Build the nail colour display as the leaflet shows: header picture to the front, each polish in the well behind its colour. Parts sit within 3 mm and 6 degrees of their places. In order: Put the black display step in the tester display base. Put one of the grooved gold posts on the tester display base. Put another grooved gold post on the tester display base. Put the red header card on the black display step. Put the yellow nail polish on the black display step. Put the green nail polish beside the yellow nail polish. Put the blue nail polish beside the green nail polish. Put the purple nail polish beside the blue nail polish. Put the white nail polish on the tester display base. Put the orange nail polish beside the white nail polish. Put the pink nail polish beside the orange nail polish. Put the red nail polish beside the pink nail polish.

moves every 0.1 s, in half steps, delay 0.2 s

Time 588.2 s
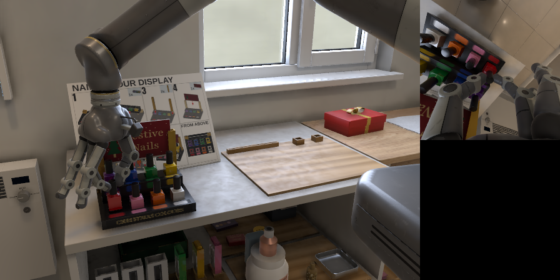C520 R444592430497600497436496424010t500482675i530595676m500515678r470603673e528479399

R500520500
R500512500
hold
hold
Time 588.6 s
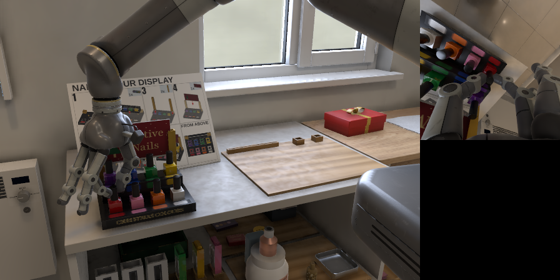C520 R444595430497600497436496424010t500482675i530595676m500515678r470603673e528481400

R500502500t500520491m500468483r500504498
Rt500507498m500488496r500501499
Rt500499500m500501500r500499500
Rt500498500m500502500r500499501
Rt500497500m500503500
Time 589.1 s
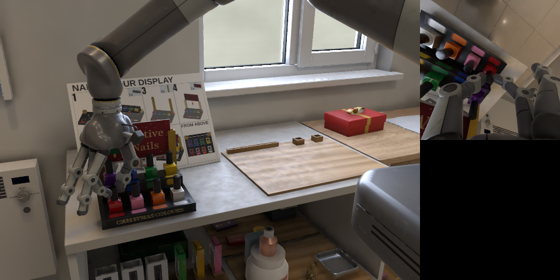C520 R444595430497600497436496424011t500481675i530595676m500516678r470604673e528481400

Rt500496500m500503500
Rt500492500i500514493m500508500r500510493
Ri500520489m500506500r500511492
Rt500497501i500522487r500517488
